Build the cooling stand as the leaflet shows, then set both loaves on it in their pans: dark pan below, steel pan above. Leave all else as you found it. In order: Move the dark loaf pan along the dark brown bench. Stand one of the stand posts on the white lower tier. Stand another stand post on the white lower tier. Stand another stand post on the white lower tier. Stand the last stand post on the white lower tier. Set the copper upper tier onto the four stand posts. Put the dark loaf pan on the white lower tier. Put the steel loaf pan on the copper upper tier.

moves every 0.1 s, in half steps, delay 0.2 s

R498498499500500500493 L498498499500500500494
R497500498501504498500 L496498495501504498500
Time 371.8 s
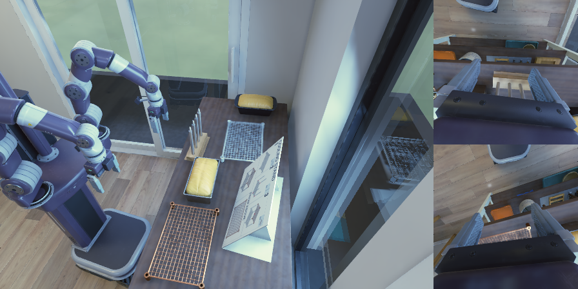C544 R394696402500600500530500595094e333605397 L428704494499600500530501595094e371608488

R497502493501512496480 L493500488499512497491
R498504489501520491500 L491500482499520494500
R497504486503528488469 L491500474498526492490
R500504486503532488500 L491498470500530490500
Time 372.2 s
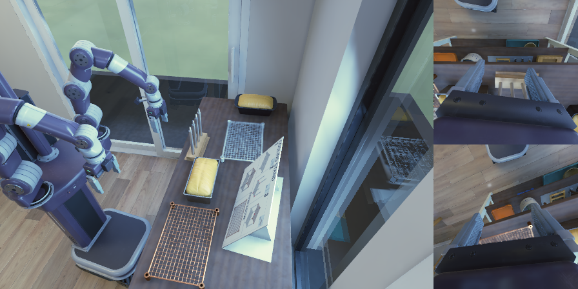C544 R394696401503600500538499593092e332604396 L427704492501600499537500593079e369607487

R504504483503532488490 L492496468500532490493
R510502482505532486500 L499494466500534490500
R516500484505532486492 L505494465501534491494
R521496483505532486500 L510492463501534491500
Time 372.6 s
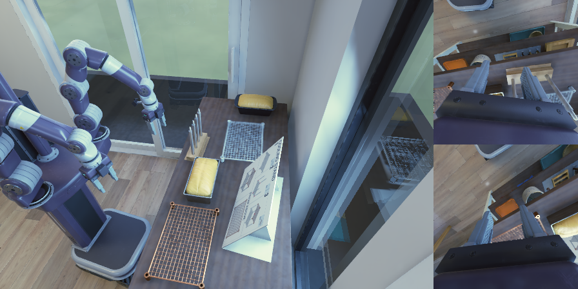C544 R395697397514599502560490579045e329604396 L426704484509600498560496580056e365606486

R527494482505534486495 L516488462498534492496
R534492482506534487500 L521484461498534492500
R540488484506532487500 L528482459500534490500
R550484480505532486500 L536478457501534488500
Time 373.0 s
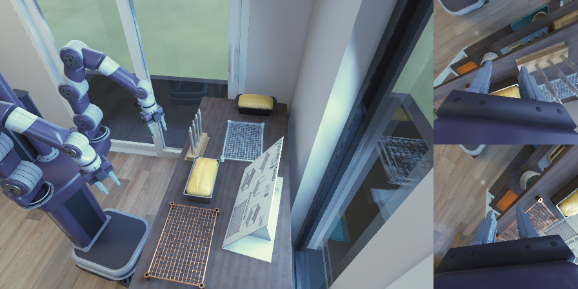C544 R401697394522598501575482564040e329604395 L429702477514599496576492565052e364606484

R557480480506532485500 L545476455500534490500
R566480482507532486500 L554472452501534491500
R574480480507532486497 L561472449501534491497
R578484481507532486500 L564478449501534488500
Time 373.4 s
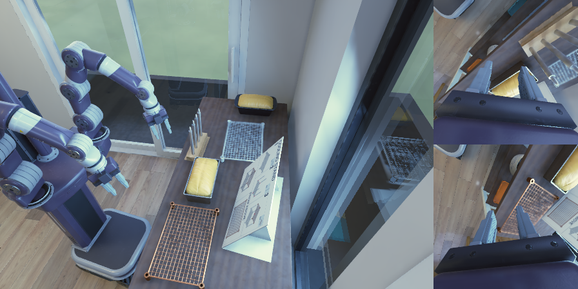C544 R413693390531595500585472544040e334605394 L439697468519598492589486543052e368607482

R582490483510532485500 L566486448501532488500
R582500486510532485500 L567496447500532490500
R583510488511532488500 L567504447501532491500
R585518492511530488500 L567512447501532491500
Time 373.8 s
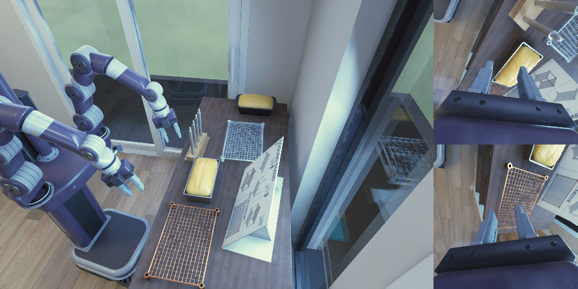C544 R432692386540591497590461517037e345608393 L455694455523597488596479518049e378610478

R585526492512530486500 L567518447501530491500
R584534494513532487500 L567526447501530491500
R583540496515532488500 L567534447501530491500
R583544498514530490500 L566538448501528491500
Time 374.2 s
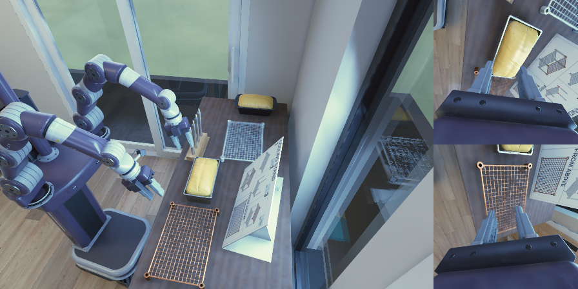C544 R448697385545589496589454496037e360615392 L467698445524596485597475498049e391618472

R580546499514528490500 L562540451501526491500
R566542499511524491500 L552536458500522493500
R548532501507518493500 L538528468499518494500
R528518502506510494500 L522516481499510494500
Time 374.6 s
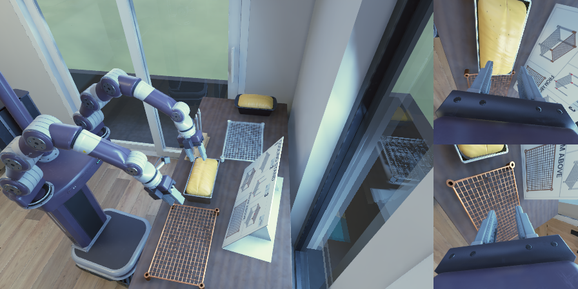C544 R465707384549587495583451473037e374626391 L481707435525595481593471479049e403630467

R509506501502504497500
hold
L497498501
L497500501500500500500
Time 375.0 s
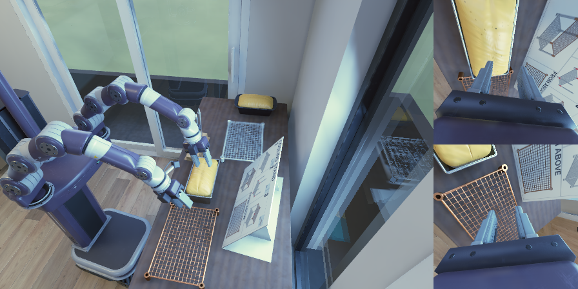C544 R469710384551586494581450467037e377630391 L484709432526594479592469475049e406633465

hold
hold
B501504501
B502511502
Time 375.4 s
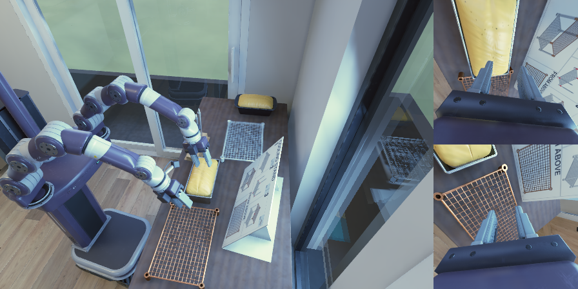C544 R469710384551586494581450468037e377630391 L484709432526594479592469474049e406633465

B504519502
B506526503
B507533504
B508539506
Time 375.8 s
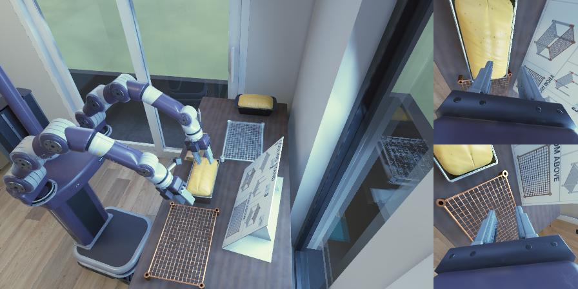C544 R473710391551586495581450468037e381630398 L487709439526594480592469475049e409633472

B509545507
R498496503 B511551507
B512556507
B512561508
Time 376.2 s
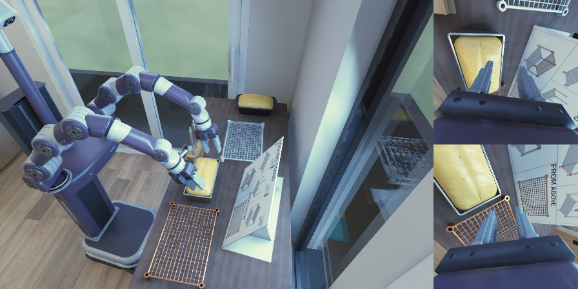C544 R483710411551586496581450470037e391630415 L496709459527594480592469477049e418633490

B513565509
B514568510
B515570510
B515572510
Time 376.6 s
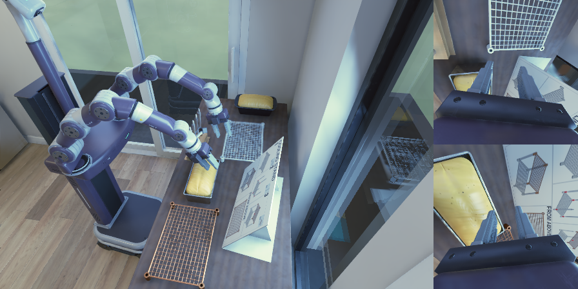C544 R497710439551586497582450472037e405630441 L510709488527594481593469479049e430633517

B515573510
B515573510
B515572510
B514570510
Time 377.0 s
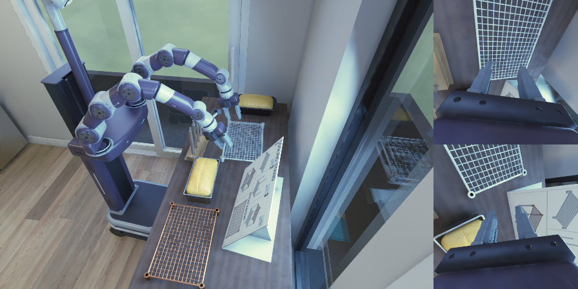C544 R513710472551586499583450474037e420630471 L524709521528594482593469482049e443633548

B514568510
B513565509
B513562508
B512558508
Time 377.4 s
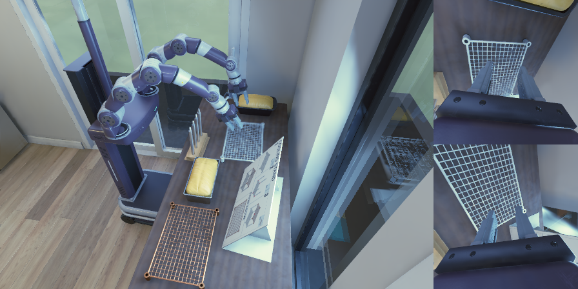C544 R526710504551586500584450477037e434630500 L536709553528594482594469485049e454633577

B511552508
B509546507
B508540505
B507534504
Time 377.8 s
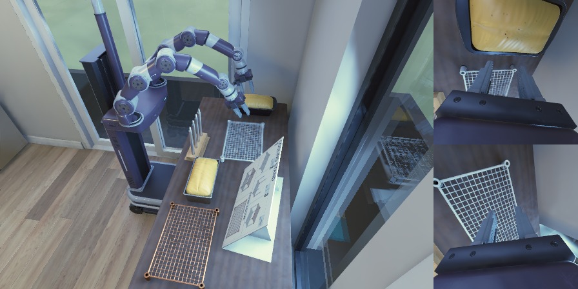C544 R537710531551586501584450479037e444629523 L545709580529594483594469487049e462633600

B506527504
B504520503
B503513502
hold
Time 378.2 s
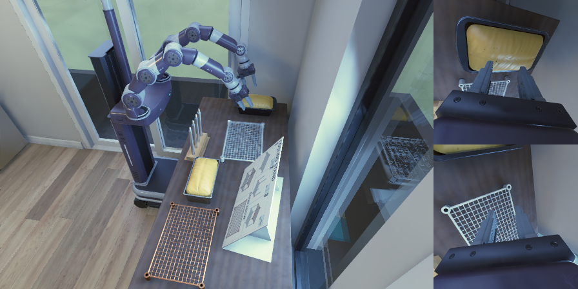C544 R541710542551586501584450480037e449629535 L549709591529594483594469488049e467633612

hold
hold
R498494499 L498494499
R499480502e504486501 L498482503e504486501
